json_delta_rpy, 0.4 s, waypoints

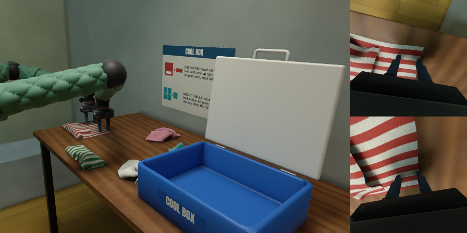R 799 -57 16, 0 0 -100, 99 -16 0, 41. L 826 122 16, 0 0 -100, 99 -16 0, 41. Camera -76 -1317 525, 74 61 -27, 64 -77 3

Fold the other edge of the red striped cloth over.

{"right": {"position": {"x": -0.2, "y": 0.2, "z": -5.2}, "rotation": {"roll": 0.0, "pitch": -0.4, "yaw": 0.0}}, "left": {"position": {"x": -0.4, "y": -0.2, "z": -5.0}, "rotation": {"roll": 0.0, "pitch": -0.1, "yaw": 0.0}}}
